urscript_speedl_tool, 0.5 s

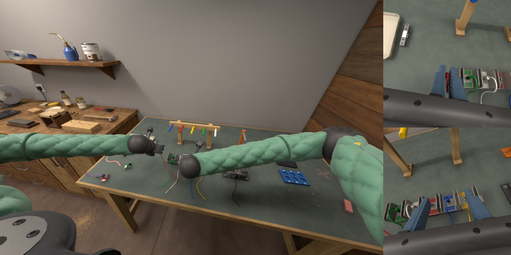R 29 510 490, 17 58 80, 98 0 -20, 64. L -180 513 559, 23 72 66, 94 0 -33, 8. Camera 619, 0 55 84, 100 0 0

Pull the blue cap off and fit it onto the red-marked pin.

speedl(in_tool([0.004, -0.011, 0.062, 0.00, 0.00, 0.00]), a=5) # right
rq_move(230) # right
speedl(in_tool([0.000, 0.000, 0.000, 0.00, 0.00, 0.00]), a=5) # left
rq_move(255) # left
